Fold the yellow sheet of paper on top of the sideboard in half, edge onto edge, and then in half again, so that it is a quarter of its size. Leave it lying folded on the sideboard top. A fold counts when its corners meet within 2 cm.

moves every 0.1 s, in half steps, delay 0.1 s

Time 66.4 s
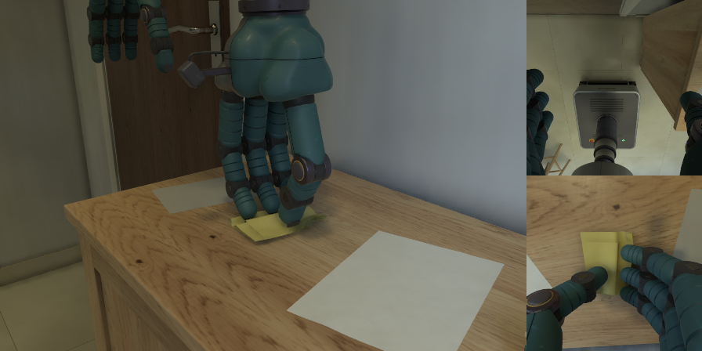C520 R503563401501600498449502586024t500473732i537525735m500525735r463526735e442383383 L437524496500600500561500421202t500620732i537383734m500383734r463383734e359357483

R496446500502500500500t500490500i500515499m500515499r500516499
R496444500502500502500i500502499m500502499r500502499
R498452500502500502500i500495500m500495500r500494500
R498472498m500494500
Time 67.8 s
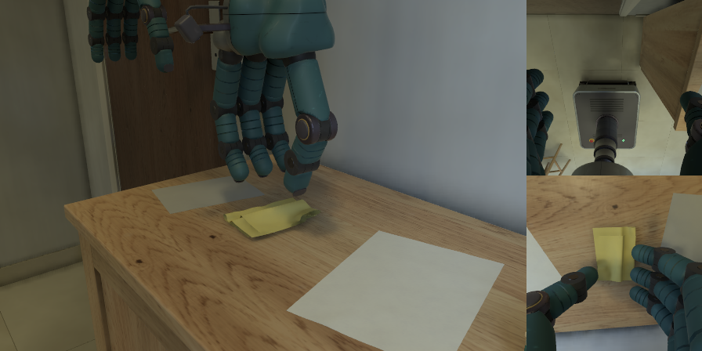C520 R503551402500600500449500586050t500460732i537538735m500538735r463538735e438375379 L437524496500600500561500421202t500620732i537383734m500383734r463383734e359357483

R473492486t500498500i500502500m500502500r500502500
R448484471t500492500i500507500m500508500r500507500
R425478455t500487500i500513500m500513500r500513500
R415474451t500483500i500516500m500516500r500516500
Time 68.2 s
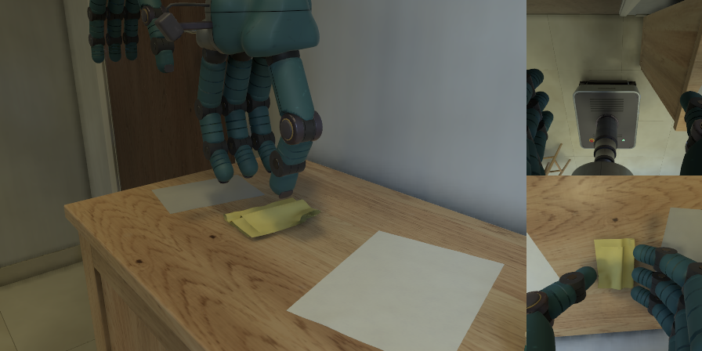C520 R497550398501600500449500586058t500456732i537542735m500542735r463542735e436372377 L437524496500600500561500421202t500620732i537383734m500383734r463383734e359357483

R411476447t500482500i500518500m500517500r500517500 L496496500
R413476449t500481500i500518500m500518500r500518500
R413476449
R413476449m500507499
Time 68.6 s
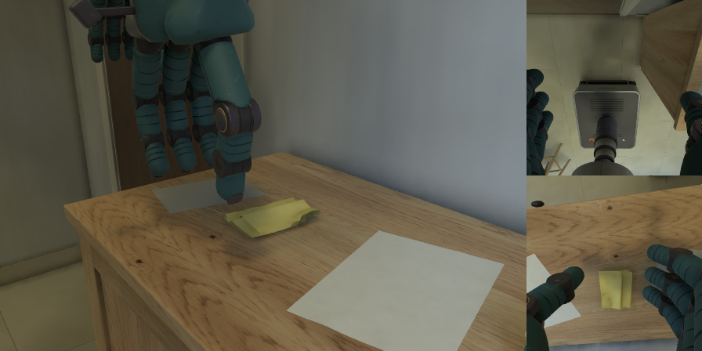C520 R479546387502600500449501586100t500435732i537564735m500563735r463564735e427361370 L437524496500600500561500421202t500620732i537383734m500383734r463383734e359357483

R424478457e473472480
R442484466e481482487
R469490482e494494496
R486496493
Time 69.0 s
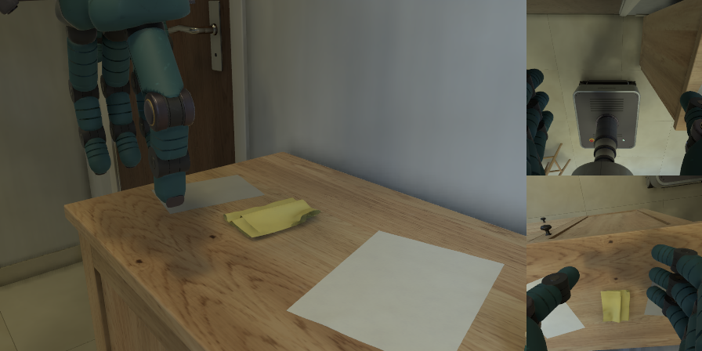C520 R465542379502600500449500586109t500430732i537567735m500567734r463568735e420353365 L437524496500600500561500421202t500620732i537383734m500383734r463383734e359357483

hold
hold
R498496500
hold
